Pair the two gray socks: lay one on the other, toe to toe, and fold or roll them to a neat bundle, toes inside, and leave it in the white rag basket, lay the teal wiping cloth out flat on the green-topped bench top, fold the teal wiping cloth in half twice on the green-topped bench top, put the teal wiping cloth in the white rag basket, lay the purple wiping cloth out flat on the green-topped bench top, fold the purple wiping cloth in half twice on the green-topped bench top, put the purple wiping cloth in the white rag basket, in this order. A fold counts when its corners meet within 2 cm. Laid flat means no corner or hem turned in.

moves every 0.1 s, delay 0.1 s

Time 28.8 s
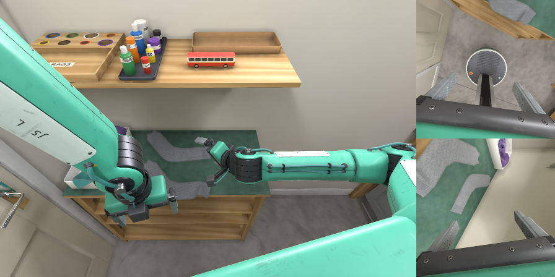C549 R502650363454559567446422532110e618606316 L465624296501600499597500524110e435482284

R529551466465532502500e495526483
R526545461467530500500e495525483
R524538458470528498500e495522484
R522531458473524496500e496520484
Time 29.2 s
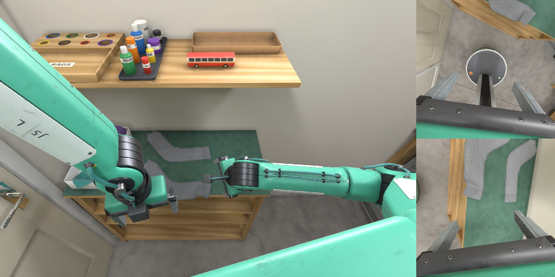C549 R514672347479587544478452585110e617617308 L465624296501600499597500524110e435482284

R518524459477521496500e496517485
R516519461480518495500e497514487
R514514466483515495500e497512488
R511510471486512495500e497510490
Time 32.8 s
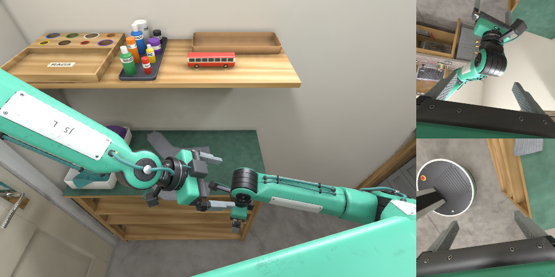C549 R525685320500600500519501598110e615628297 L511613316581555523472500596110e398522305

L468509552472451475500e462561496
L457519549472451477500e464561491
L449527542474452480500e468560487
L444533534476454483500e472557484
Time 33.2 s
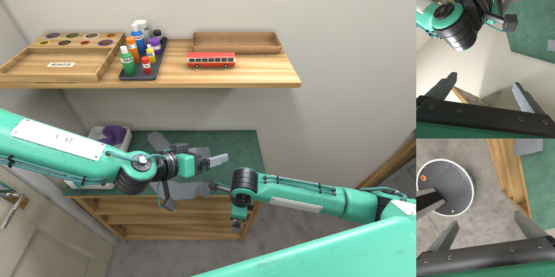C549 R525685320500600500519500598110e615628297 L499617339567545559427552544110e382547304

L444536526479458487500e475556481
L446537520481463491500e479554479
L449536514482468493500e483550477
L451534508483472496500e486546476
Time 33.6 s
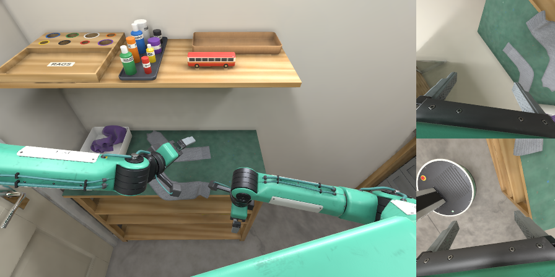C549 R525685320500600500519500598110e615628297 L476632353534558574433570476110e371571296

L453533503484476498500e488545474
L455534498484479498500e490541473
L455534493484481499500e492537472
L456533488483483499500e494534472
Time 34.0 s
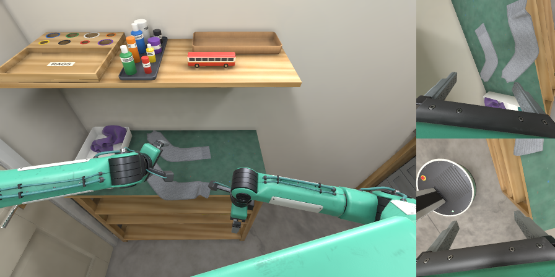C549 R525685320500600500519501598110e615628297 L455648355510575565454561436110e365590284

L458533483482485499500e494531471
L460531479483486499500e495527472
L462529476484487499500e495523473
L464527474484489498500e496520474
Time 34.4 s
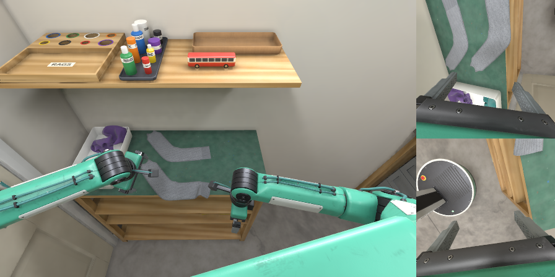C549 R526685320500600500519500598110e615628297 L437663349499590543472541413110e362604272

L468524474484490498500e497517475
L472521474486491498500e498514478
L476518474488493498500e497511479
L478515476489494498500e498510482
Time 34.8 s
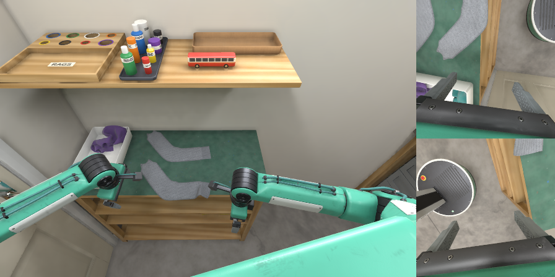C549 R526685321500600500519500598110e616628297 L422674338497598520488520403110e360611260

L481512479490495498500e499508485
L486509481492496498500e499505488
L489507484494497499500e500504490
L492505489495497499500e501505493
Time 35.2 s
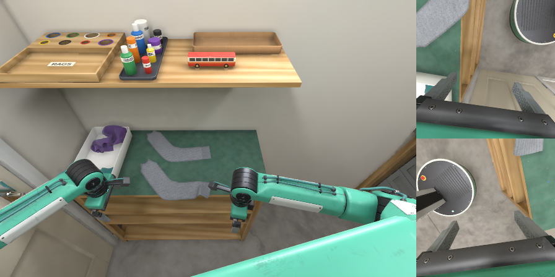C549 R526685321500600500519500598110e616628297 L414679329499600505496505400110e358614252

L495502493497498499500
L498501496
hold
L501499499
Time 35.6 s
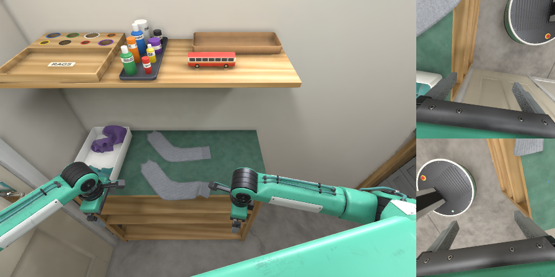C549 R526685321500600500519500598110e616628297 L411681326500600500499500400110e358615250

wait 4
L501498498
hold
hold
hold
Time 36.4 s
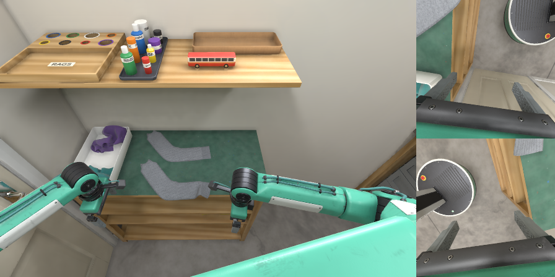C549 R526685321500600500519500598110e615628297 L411681326500600500498500400110e358615250

B503499500
B511497500
B522495500
B532492501
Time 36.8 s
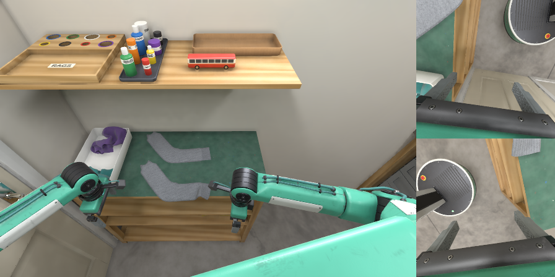C548 R526685322500600500519500598110e615629298 L411681327500600500498500400110e358616250

L501501504499500500500 B541490501
L501500502 B548488500
B552487500
B553487501
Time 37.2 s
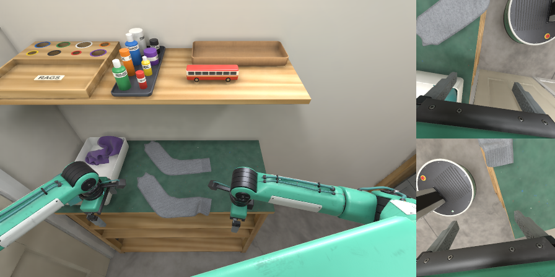C549 R526685321500600499519501598110e615628295 L411681327500600499498499400110e358616247

B551488501
B547489500
B541490500
B532492501
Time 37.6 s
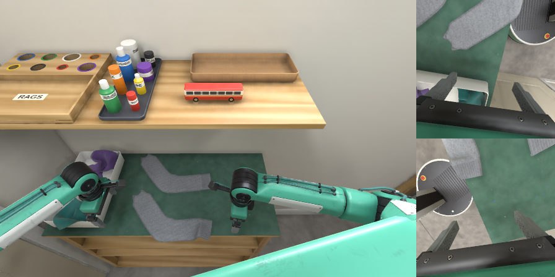C549 R526685320500600499519501598110e616628294 L411681325500600499498499400110e358615247

B521495501
B510498500
hold
hold
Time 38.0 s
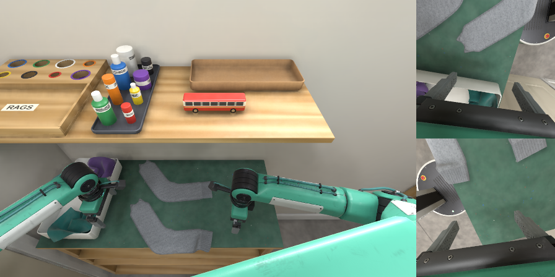C549 R526685319500600499519501598110e616628295 L411681325500600499498499400110e358615248

hold
hold
hold
hold
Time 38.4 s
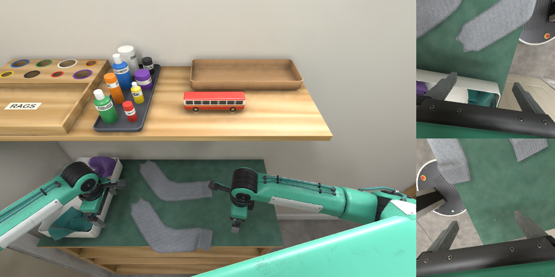C549 R526685321500600500519500598110e615628297 L411681326500600499499499400110e358615250

hold
hold
hold
R498501504 L503501506500502501500
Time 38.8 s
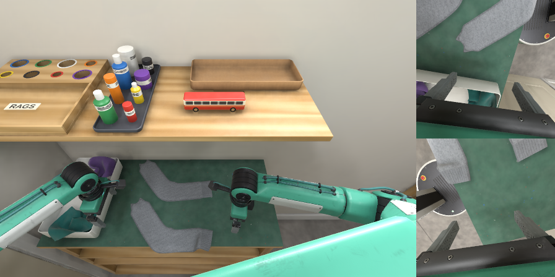C549 R526685321500600500519500598110e616628297 L411681326500600500498500400110e358615250

R494504511500499501487 L506504515501505503487
R490507520500497502500 L511509526502509505500
R487509526499496502480 L515511535502512507482
R484511530499496503500 L517512541502514508500
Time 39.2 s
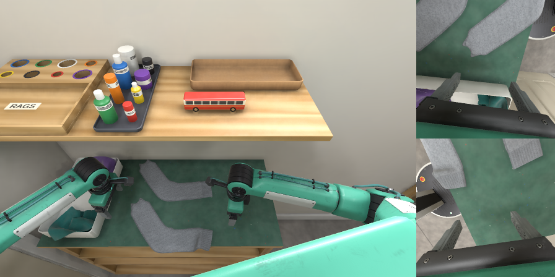C549 R522687327498600499516501599088e613629299 L415684335495600502488501401088e362618256

R482512532500496503489 L518513543503515509489
R483512533500495503500 L519514544503516509500
R483511532500495503489 L519514544503516509490
R482511532500496503500 L518513544503516509500
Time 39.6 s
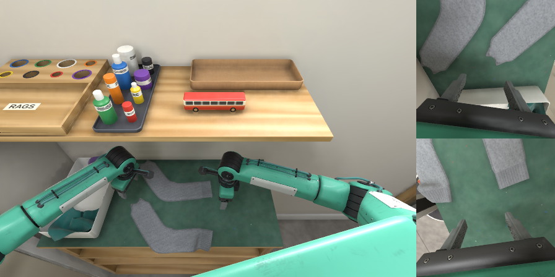C549 R515693342494600497508503600066e604631305 L423691354483598507466501406066e375621273

R482511532500496503490 L518513544503516508489
R482511533500496503500 L518513544504516508500
R482512533500496503489 L518514544504515509489
R482512532500495503500 L518514543503515509500
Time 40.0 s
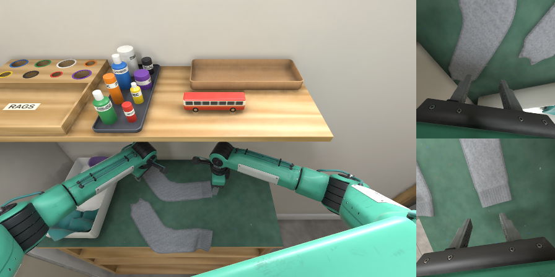C549 R507699357490599496502505600045e593632311 L431697374474595517444499417045e392620288

R484512530500496503495 L517514540503515508496
R487514524500497502500 L513516532503512506500
R490517516500498501500 L509518522502508504500
R494519507501499501500 L504519511502505502500
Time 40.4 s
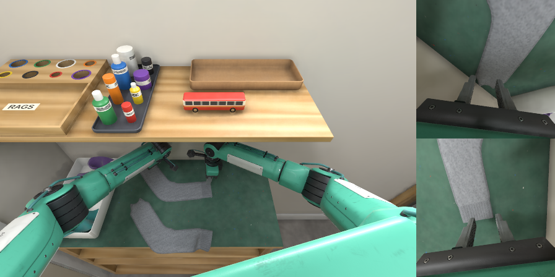C549 R501706369487599494496506600039e581632316 L438705390468591525430494429040e412619298

R498519502 L501519503
R500515499 L500515498
R500509499500500500500 L500509498
R500504499 L499504498
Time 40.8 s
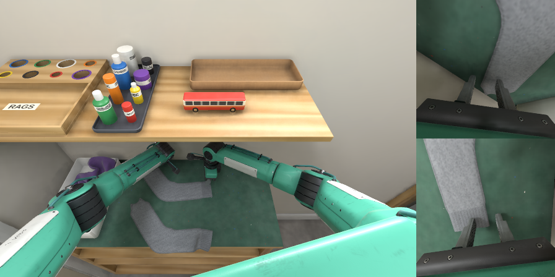C549 R500713371486599494495505600039e577633316 L439712392467591527428495431040e423621300

L500501498500500500500
hold
hold
hold
hold
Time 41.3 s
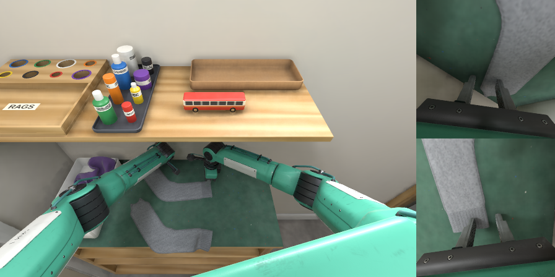C549 R500714371486599494495505600039e576634316 L439713392467591527428495431040e424621300

hold
L499498497
R501499498
L499499498
hold
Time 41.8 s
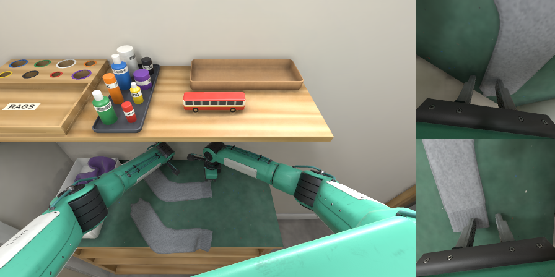C549 R500714370486599494495505600039e576634316 L439713392467591527428495431040e423621300

hold
R499499499
R499500499 L499500499
R499501499 L499501499
R499502499 L499501499
